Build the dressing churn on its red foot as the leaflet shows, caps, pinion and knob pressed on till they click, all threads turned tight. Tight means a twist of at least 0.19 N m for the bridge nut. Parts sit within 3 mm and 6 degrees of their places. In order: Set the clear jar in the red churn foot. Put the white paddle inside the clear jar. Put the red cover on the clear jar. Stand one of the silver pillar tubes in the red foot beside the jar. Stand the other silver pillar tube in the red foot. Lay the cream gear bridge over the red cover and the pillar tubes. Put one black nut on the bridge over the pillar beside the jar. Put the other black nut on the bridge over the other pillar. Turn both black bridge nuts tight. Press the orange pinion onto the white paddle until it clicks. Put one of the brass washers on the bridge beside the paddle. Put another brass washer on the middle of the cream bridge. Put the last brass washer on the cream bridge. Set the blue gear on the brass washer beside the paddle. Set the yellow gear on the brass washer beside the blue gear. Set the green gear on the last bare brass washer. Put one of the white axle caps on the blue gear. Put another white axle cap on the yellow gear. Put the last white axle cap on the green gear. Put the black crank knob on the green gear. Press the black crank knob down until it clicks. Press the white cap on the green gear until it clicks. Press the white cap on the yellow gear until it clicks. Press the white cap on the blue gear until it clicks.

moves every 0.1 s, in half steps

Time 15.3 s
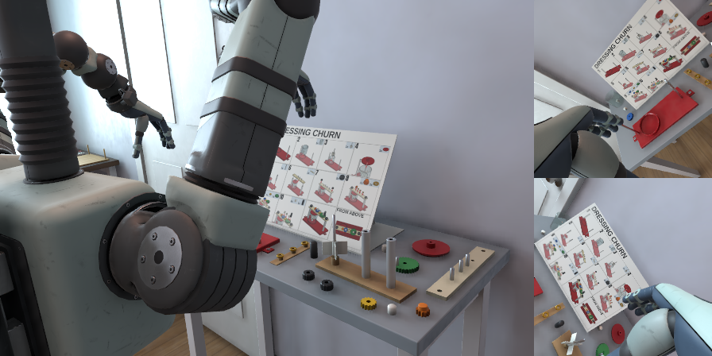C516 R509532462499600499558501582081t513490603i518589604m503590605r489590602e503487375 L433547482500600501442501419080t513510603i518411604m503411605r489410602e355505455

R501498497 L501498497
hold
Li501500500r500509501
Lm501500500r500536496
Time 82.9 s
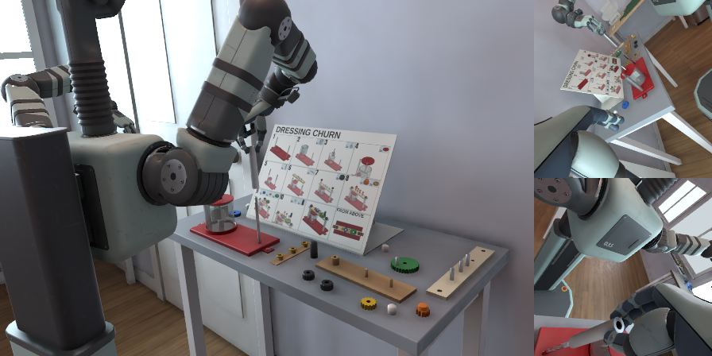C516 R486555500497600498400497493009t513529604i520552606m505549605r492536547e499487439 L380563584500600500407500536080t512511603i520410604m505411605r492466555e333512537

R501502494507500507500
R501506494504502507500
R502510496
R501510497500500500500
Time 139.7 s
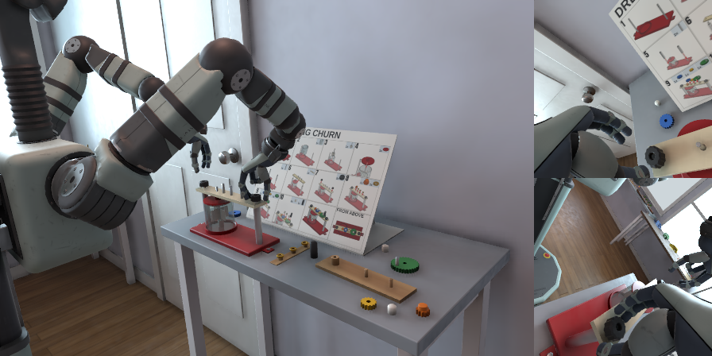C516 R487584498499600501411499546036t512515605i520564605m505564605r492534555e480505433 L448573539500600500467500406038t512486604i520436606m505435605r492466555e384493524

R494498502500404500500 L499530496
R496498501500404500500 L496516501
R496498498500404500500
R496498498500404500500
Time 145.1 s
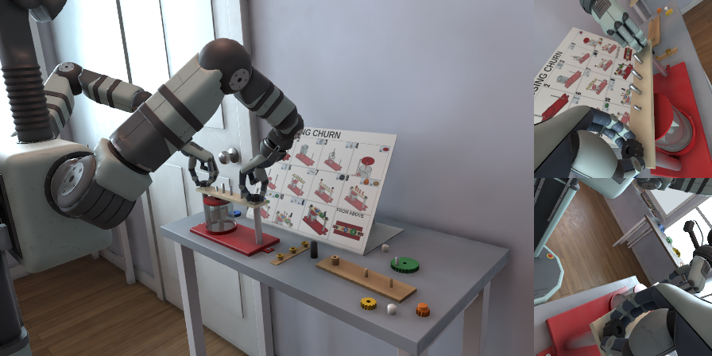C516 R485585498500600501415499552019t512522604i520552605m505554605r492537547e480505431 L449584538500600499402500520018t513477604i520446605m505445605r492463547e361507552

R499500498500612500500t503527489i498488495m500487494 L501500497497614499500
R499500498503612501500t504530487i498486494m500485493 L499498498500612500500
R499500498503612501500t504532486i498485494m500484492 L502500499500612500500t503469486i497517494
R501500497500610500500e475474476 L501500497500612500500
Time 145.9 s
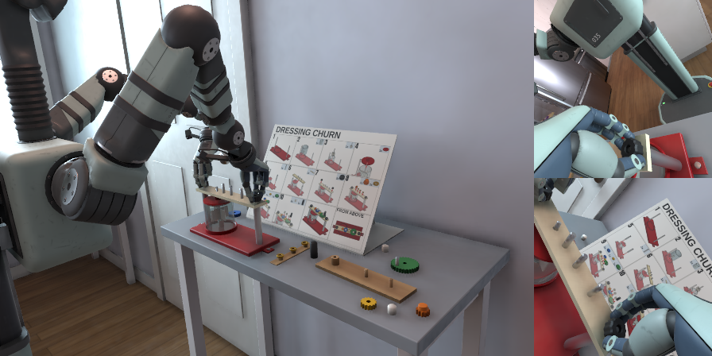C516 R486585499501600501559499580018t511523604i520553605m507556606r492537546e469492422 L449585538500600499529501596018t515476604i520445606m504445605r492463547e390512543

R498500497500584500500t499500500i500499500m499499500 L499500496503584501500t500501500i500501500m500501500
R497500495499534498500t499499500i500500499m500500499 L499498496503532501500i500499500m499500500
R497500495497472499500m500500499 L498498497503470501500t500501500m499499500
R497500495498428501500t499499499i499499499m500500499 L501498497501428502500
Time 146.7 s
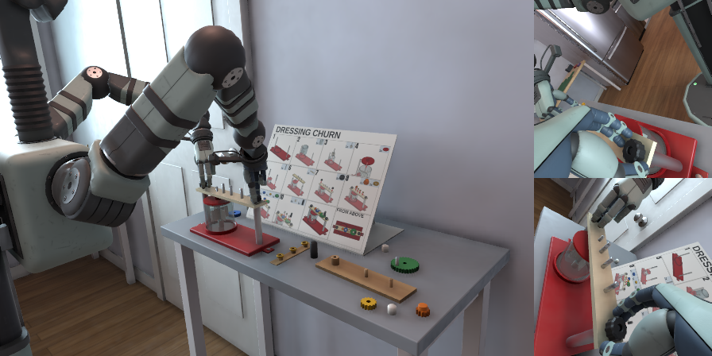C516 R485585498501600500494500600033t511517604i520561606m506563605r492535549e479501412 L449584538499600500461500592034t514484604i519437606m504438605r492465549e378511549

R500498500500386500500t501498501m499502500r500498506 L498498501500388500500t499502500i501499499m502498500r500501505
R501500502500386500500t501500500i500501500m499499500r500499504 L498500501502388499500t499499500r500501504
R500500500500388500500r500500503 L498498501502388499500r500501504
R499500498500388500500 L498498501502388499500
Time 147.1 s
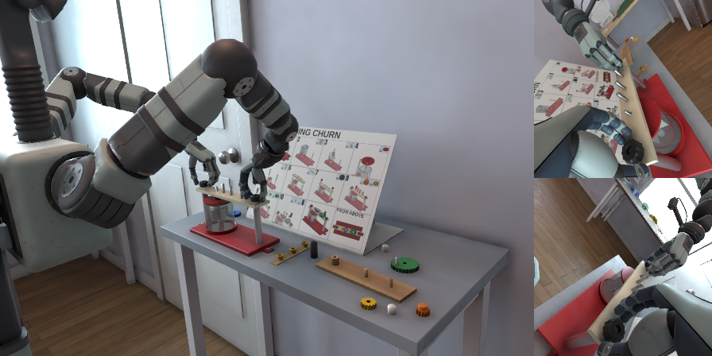C516 R486585498500600501422499562035t512516604i520563605m505563605r492534555e483505421 L449584538499600499405500532035t513484604i520437605m505437605r492466554e361510554

R498498497500388500500 L499498498502388499500e503472479
R498498497500390500500 L499498498502390499500
R498500497499392498500 L500498500502392499500
R498500497499392498500 L501498497502392499500
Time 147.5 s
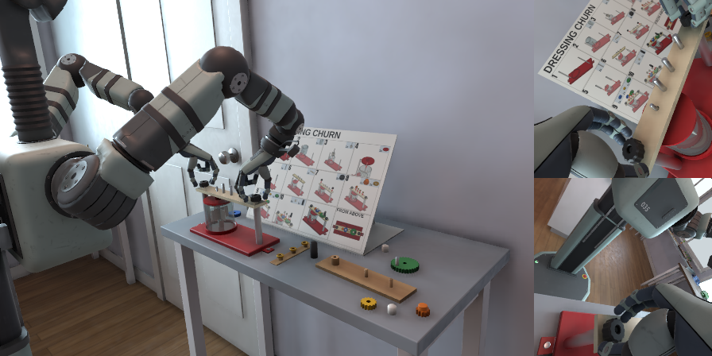C516 R486585498500600501401500484034t512516604i520563605m505563605r492534555e479507443 L449584538500600499412500453034t513484604i520437605m505437605r492466555e367502546

R497500499497392499500 L501500497502388499500
R499500498498398501500t501503500i500497500m500497500 L499500498501394497500t500497500i500502500m500503500e601486414
R499500498500412500500t501505500i500495500m500495500 L499500498501410497500t500495500i500504500m500505500
R497500499500438500500i500495500m500495500 L498502497502434499500
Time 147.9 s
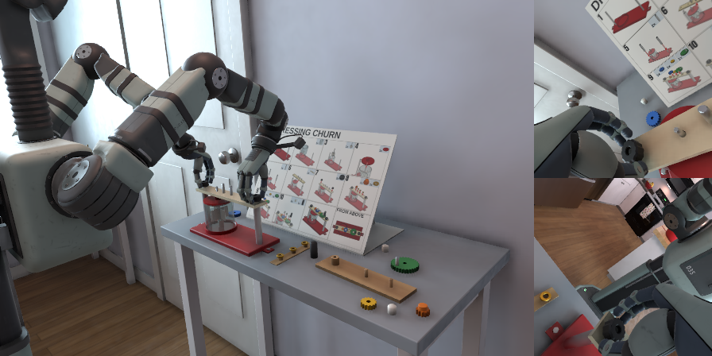C516 R486585499499600500435499424028t513519604i520560605m505560605r492534555e467509461 L449585538501600500463500407028t513481604i520440605m505441605r492466555e387497529

R494498499499470498500t500504500i500495500m500495500 L496500498502468499500t500496500i500504500m500505500
R496498498t500499500i500495500m500495500 Lt500496500i500504500m500505500
Ri500495500m500495500 Lt500496500i500504500m500505500
Ri500495500m500495500 L497500499500500500500t499501500i500504500m500499500
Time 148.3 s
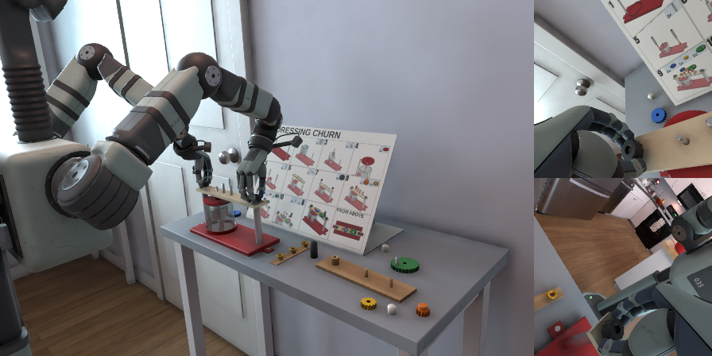C516 R486585498499600500442499419024t513518605i520554606m505554605r492534555e464509464 L449585538502600501471501404022t513479605i520444605m505444606r492466555e390497525

R499500498500514500500t500502500i500499500m500499500 L499500498500514500500i500502501m500499500
R499500498500542500500t501514497i499495498m500496498r500500499 L499500498498542501500t500488497i499504499m500506498r500500499
R497500499503572501500t502526492i498489496m500490495r500500497 L498500501498572501500t502477493i498509497m500512496r500500497
R497500499503596501500t504533486i498484494m499484492 L497500499498596501500e416514587
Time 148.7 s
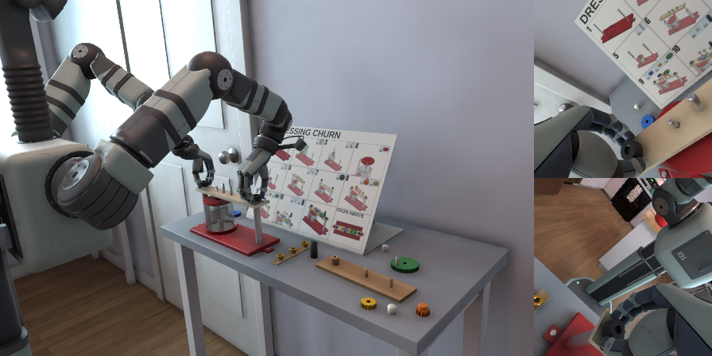C516 R486585498499600500420499439020t513521604i520553605m505554605r492534554e470509458 L449585538501600500445500417020t513478604i520445605m505445605r492466554e383496532

R497498499500606500500i498485494 L499498498498606501500t502476492i499509497m499511496
R496498498500606500500t504532487i497484494m499483492r500500498 L499498498500608500500r500500498
R496498498501606502500r500500498 L499498498499610498500t502475491i499510497m500512495r500500498
R498498497501610502500r500500498e532498392 L499498498499612498500t502472488i498511496m500513494r500500498
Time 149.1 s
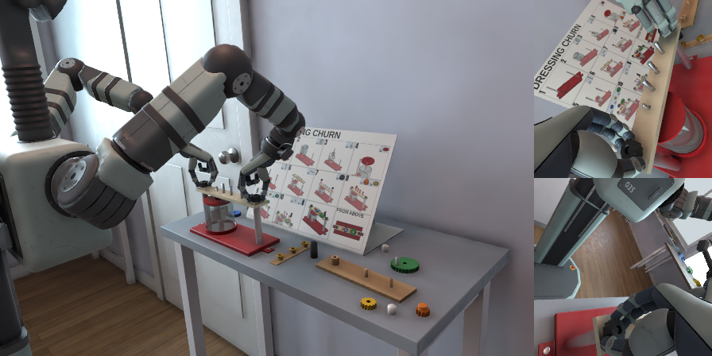C516 R486585499499600501403499525018t512522604i519552605m503552605r492534551e480507438 L449585538500600499400500491019t513477605i520446605m505445605r492466551e363504550

R499498498500612500500 L500498500499612498500r500500498
R498498497502610499500t505532486r500500498 L502498499500612500500r500500498
R498498497503610501500 L502498499500614500500t502470487i498514495m500515493r500500498
R499500498501612502500e493492435 L501498497500614500500t501469486i498515495r500499498
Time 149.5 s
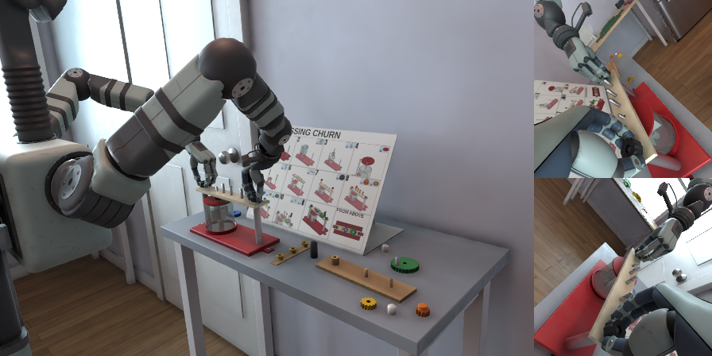C516 R486585499500600501454499589018t512522604i519553605m503553605r492534549e483505417 L449585539500600499427500568018t514476604i520445605m504446605r492466549e364511555

R498500497500612500500r500501498 L501498497500614500500
R498500497500610500500 L501498497500612500500
R498500497500612500500 L501498497500612500500
R498500497500610500500t505530487i498482493r499501499e467462558 L501498494500610500500t500470486r500499499
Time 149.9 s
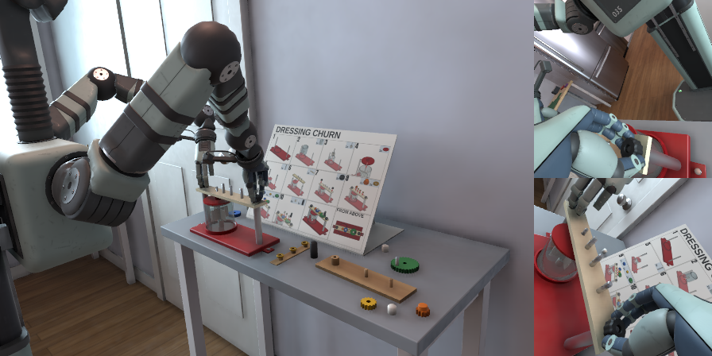C516 R486585499501600501535499594018t512523604i519554606m503554605r492535547e477499414 L449585539500600499501501600018t514476604i520444605m504445605r492465547e383511547

R497500495500602500500t503521493i499488496m501488495r500501500e477478578 L499498496501604502500t499480493i499510497m500510496
R497500495500588500500t500505499i500497499m501497499r500500501 L499498496501590502500t500495499i500503499m500503499r500500501
R495498496499560498500t499499500i499500500m500501500r501499501e465480574 L501498494501560502500t500501500i500499500m500501500r500501501
R495498496499502498500t499499500i499500500r500499500 L499496496503500501500t500501500m500499500
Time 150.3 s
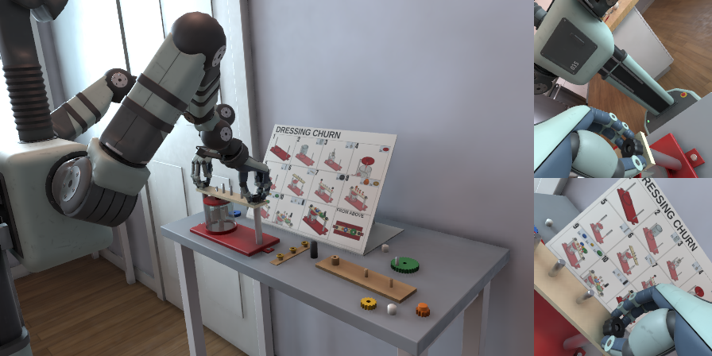C516 R485585499502600501577498564021t512522604i519556606m503556606r492535548e470494429 L449585538499600499552501585021t515477604i520443605m504444606r492465548e398513536

R496500498497448499500t499499500i499499500 L499496496503446501500i499500500
R498500497497416499500t500499500i500499499m500499499 L499496496503416501500t500501500i500499500
R496498498498400501500t500496500i500501499m500502499 L498498497500404500500t500503500i500497500m500497500
R494498499498392501500t500493500i500505499m501507499r500499503 L496496498500396500500t500507500i500493500m500494500r500501503
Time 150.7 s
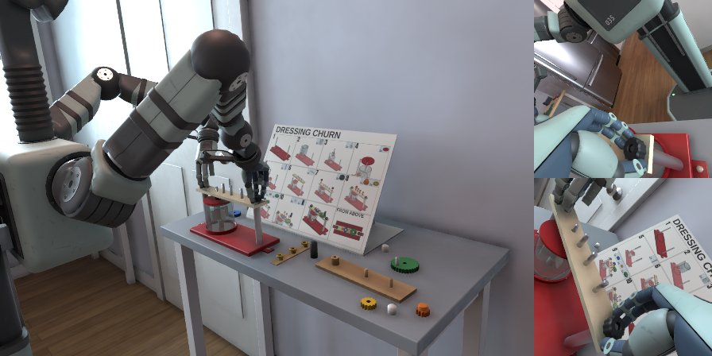C516 R486585498500600500526499597026t512520604i519559606m503558605r492535547e480502413 L450585538499600500491500600027t514481605i520441605m504442605r492465548e386511545

R496498501499388498500t500495500i500506499m501508499r500499505 L494496499500390500500t499506500i500495500m501494500r500501505e403508560
R497498499499386498500m502506499r500500506 L496498501502390499500i500498500
R500498500500388500500i501501500m502502500r500500505 L498500504502390499500t499501500r500500504
R500500500500388500500m501499500 L499498503502390499500t499499500r500500503
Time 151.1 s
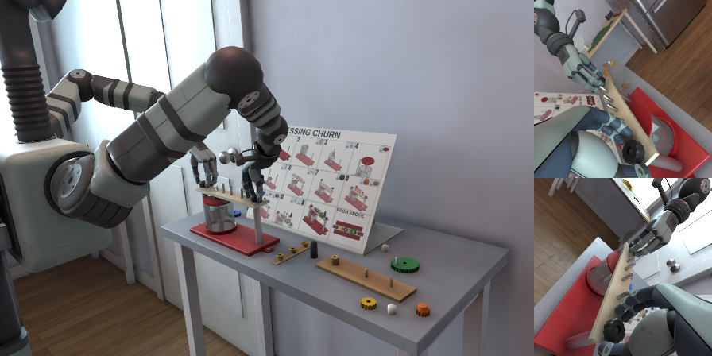C516 R486584498500600501445499583035t512516604i520564605m505564605r492534554e485509412 L449584538499600499420500560036t513485605i520437605m505437605r492466553e365512555

R499500498500388500500 L498498501500388500500
R499500498500388500500r500500501 L499498498500388500500e488480489
R497498499500388500500 L499498498502388499500r500500501
R496498498499390498500 L499498498503390498500
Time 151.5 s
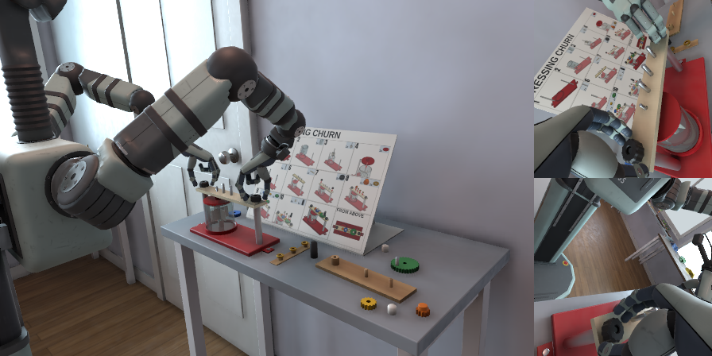C516 R486585499500600501401499515035t512516604i520563605m505563605r492534555e483508433 L449584538500600499402500481034t512484605i520437605m505437605r492466555e362507552

R498500497499394498500m500500501 L499498498502392499500
R498500497498392501500 L499500498502390499500
R498500497498392501500t501501500i500499500 L499500498502388499500t500498500i500502500m500502500
R499500498499404498500t501504501i500495500m500496500 L501500497501400497500t500495500i500505500m500505500e596494420
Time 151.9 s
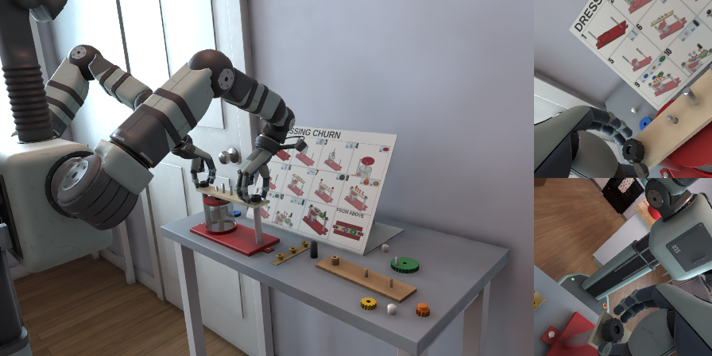C516 R486585498499600500421499439034t512516604i520562605m505563606r492534555e471508456 L449584538501600500445500417033t513484605i520438605m505438605r492466556e380497535

R499502498499422498500m500494500e452510561 L499502496501420497500t500495500i500505500
R497500499500454500500t500504500i500495500 L496502498502452499500t500495500i500505500m501505500e544504458
Rt500505500i500495500m500494500 L497500499500482500500t500495500i500505500m501505500
R496498498500498500500t500501500i500495500m500494500 Lt500495500i500505500m500505500
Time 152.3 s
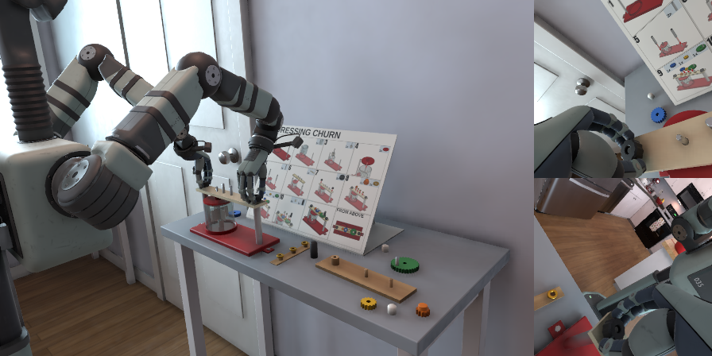C516 R486585498499600500441499419024t513520605i520556605m505556606r492534555e463508464 L449585538501600500472501404022t512479605i520444606m506444606r492466556e390498526

Ri500495500m500494500 Lt500500499m500501500
Ri500495500m500499500 Lt501488496i499506498m499506497r500500499
Rt500509498i499498499m500497498 Lt503476491i498511496m499511495r500500497
Rt501522494i498492497m500491496r500500498 Lt504466485i497516493m499516492
Rt503532488i498487495m500486493 Lt504468486
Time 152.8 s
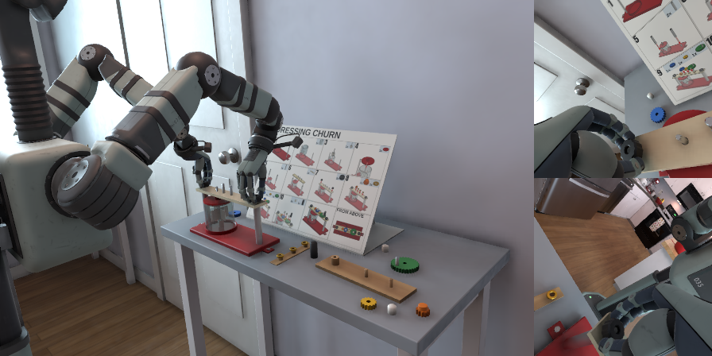C516 R486585498499600500441499419021t513520605i520553605m505554605r492534555e463508464 L449585538501600500471500404018t512477604i520446605m504445605r492466553e390498526

Rt502526491i498489496m500489495r500500497 Li498516494r500500498
Ri498489496m499488495 Lr500500498
Rr500500498 Lr500500498
Rt501526491i499488496r500500498
R497498499500514500500t502531487i498485494m500485493r500500498 L497498499500514500500r500500498
